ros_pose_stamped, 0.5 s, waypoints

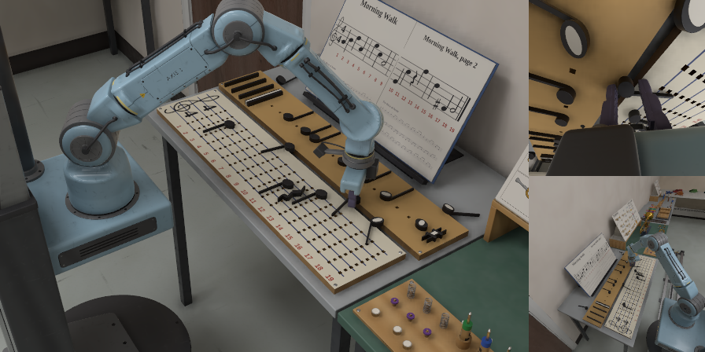R 533 -325 15, -1 0 -100, -77 -63 1, 28. Base. Camera -312 -1283 1038, 42 67 -61, 84 -54 -1
pose: {position: {x: 0.5330, y: -0.3248, z: 0.0154}, orientation: {x: 0.903, y: -0.429, z: -0.002, w: 0.003}}
gripper: {position: 0.0280}
base: {forward: 0.0000, left: 0.0000, turn_left: 0.000}

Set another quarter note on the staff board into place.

pose: {position: {x: 0.5314, y: -0.3260, z: 0.0145}, orientation: {x: 0.903, y: -0.429, z: -0.002, w: 0.003}}
gripper: {position: 0.0170}
base: {forward: 0.0000, left: 0.0002, turn_left: 0.000}
